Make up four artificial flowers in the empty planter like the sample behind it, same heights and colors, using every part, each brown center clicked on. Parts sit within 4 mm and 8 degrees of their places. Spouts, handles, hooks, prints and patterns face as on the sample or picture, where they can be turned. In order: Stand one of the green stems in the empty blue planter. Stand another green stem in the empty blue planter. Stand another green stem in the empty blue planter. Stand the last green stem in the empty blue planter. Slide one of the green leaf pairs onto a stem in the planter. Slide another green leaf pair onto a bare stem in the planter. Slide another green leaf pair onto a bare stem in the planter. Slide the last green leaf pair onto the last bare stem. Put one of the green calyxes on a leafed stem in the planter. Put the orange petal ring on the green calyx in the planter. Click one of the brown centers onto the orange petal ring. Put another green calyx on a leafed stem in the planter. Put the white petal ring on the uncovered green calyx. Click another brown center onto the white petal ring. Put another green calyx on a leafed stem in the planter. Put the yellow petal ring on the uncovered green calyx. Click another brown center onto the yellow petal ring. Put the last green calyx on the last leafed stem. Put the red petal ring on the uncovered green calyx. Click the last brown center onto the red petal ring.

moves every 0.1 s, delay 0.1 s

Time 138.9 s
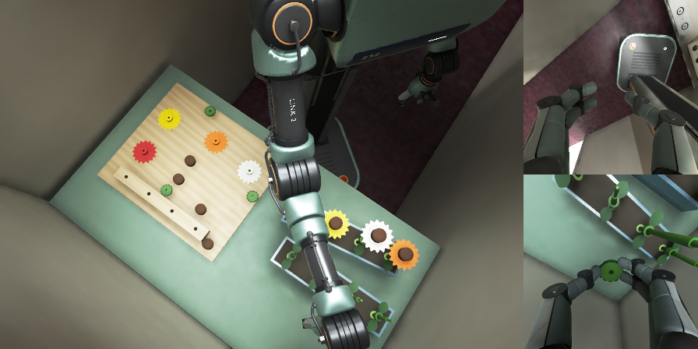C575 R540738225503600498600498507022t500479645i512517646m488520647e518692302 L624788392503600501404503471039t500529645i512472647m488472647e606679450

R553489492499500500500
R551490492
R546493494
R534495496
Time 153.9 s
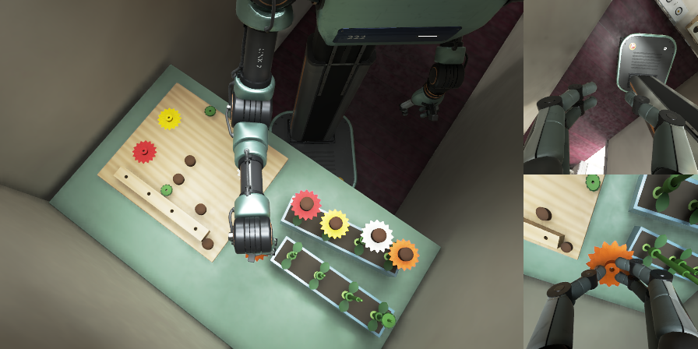C575 R496740267501600499599499485012t500485645i512514646m488513646e492705346 L626788381503600500400503497039t500529645i512472647m488472647e624679442

R525485454
R526485455500499500500
R527485456
R528485456
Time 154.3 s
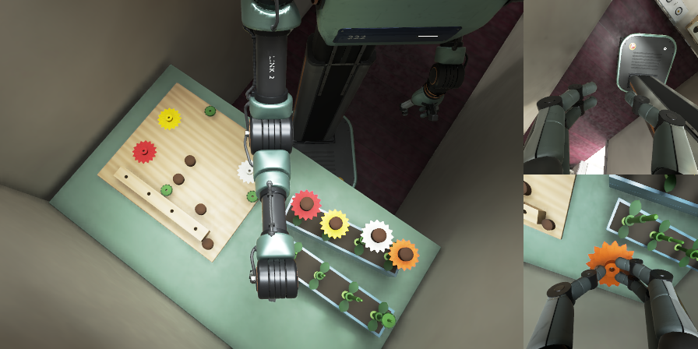C575 R507733247501600500599499486012t500485645i512514646m488513646e504695327 L626788381503600500400503497039t500529645i512472647m488472647e624679442

R526485459
R526485461500500500500
R522488468
R518490474
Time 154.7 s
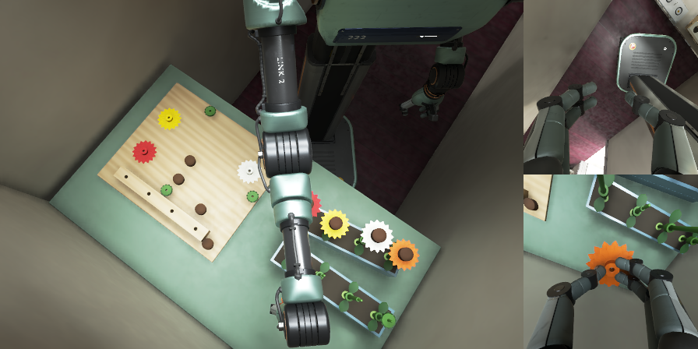C575 R519727230501600501599499486012t500485645i512514646m488513646e511678310 L626788381503600500400503497039t500529645i512472647m488472647e624679442

R511494485
hold
hold
R499501501500499500500
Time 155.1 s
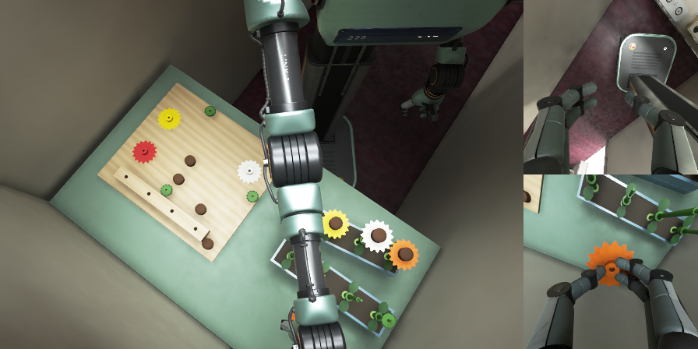C575 R523724224501600500599499486012t500485645i512514646m488513646e513665303 L626788381503600500400503497039t500529645i512472647m488472647e624679442

R499501501
hold
hold
B502506500
